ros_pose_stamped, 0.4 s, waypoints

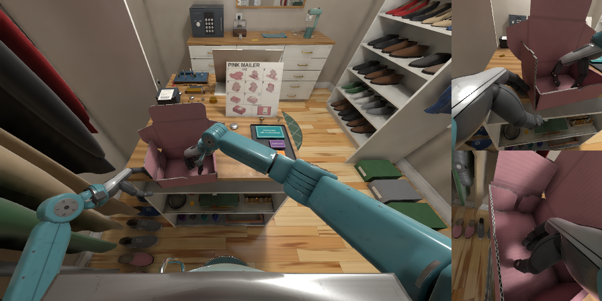R 471 127 22, -20 2 -98, 57 81 -11, 34, tips 15 22 125, 21 71 125, 4 71 125. L 385 272 58, 14 -68 -72, -98 -20 0, 60, tips 15 -9 124, 22 -85 125, 5 -84 125. Base. Head 0 50. Camera 126 -1 553, 64 0 -76, 0 -100 0
right_pose: {position: {x: 0.4713, y: 0.1269, z: 0.0215}, orientation: {x: -0.306, y: -0.947, z: 0.024, w: 0.100}}
right_gripper: {position: 0.0337}
right_thumb: {thumb_x: 0.0154, thumb_y: 0.0220, thumb_z: 0.1247}
right_index: {index_x: 0.0212, index_y: 0.0709, index_z: 0.1251}
right_middle: {middle_x: 0.0041, middle_y: 0.0705, middle_z: 0.1251}
left_pose: {position: {x: 0.3848, y: 0.2722, z: 0.0577}, orientation: {x: 0.719, y: -0.585, z: 0.291, w: 0.236}}
left_gripper: {position: 0.0601}
left_thumb: {thumb_x: 0.0153, thumb_y: -0.0094, thumb_z: 0.1241}
left_index: {index_x: 0.0215, index_y: -0.0850, index_z: 0.1254}
left_middle: {middle_x: 0.0045, middle_y: -0.0841, middle_z: 0.1250}
base: {forward: 0.0000, left: 0.0000, turn_left: 0.000}
head: {pan: -0.001, tilt: 0.872}

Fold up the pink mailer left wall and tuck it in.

right_pose: {position: {x: 0.4709, y: 0.1261, z: 0.0143}, orientation: {x: -0.307, y: -0.946, z: 0.029, w: 0.104}}
right_gripper: {position: 0.0422}
right_thumb: {thumb_x: 0.0153, thumb_y: 0.0220, thumb_z: 0.1247}
right_index: {index_x: 0.0212, index_y: 0.0710, index_z: 0.1250}
right_middle: {middle_x: 0.0041, middle_y: 0.0884, middle_z: 0.1291}
left_pose: {position: {x: 0.3878, y: 0.2711, z: 0.0612}, orientation: {x: 0.716, y: -0.597, z: 0.277, w: 0.232}}
left_gripper: {position: 0.0604}
left_thumb: {thumb_x: 0.0154, thumb_y: -0.0095, thumb_z: 0.1241}
left_index: {index_x: 0.0217, index_y: -0.0851, index_z: 0.1244}
left_middle: {middle_x: 0.0046, middle_y: -0.0843, middle_z: 0.1250}
base: {forward: 0.0000, left: -0.0002, turn_left: 0.000}
head: {pan: -0.003, tilt: 0.872}
